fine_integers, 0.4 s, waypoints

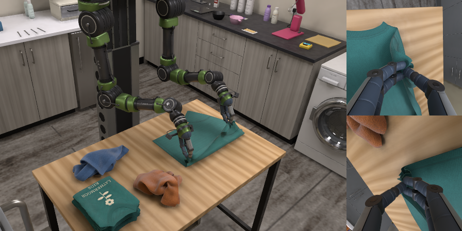R 594 -92 875, 43 -1 -90, -85 32 -41, 0, tips 0 -4 145, 12 7 146, -12 4 146. L 574 212 923, 43 -1 -90, 85 -31 41, 0, tips 0 6 145, 12 -5 147, -12 -4 146. Base. Camera 1355 -949 1851, -60 58 -56, 67 74 5
59442,-9198,87541,-16042,22498,-3744,0,0,-419,14479,1152,662,14648,-1152,442,14619,57365,21232,92340,22933,16533,5157,0,0,584,14461,1151,-525,14667,-1152,-383,14612,0,0,0

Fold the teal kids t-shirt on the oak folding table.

58224,-9118,87091,-15590,21770,-4426,0,0,2609,12379,1152,-1886,13197,-1152,-1986,13172,53257,21403,90911,22789,16447,5348,0,0,-2387,12376,1152,2134,13112,-1151,2019,13185,11,14,1
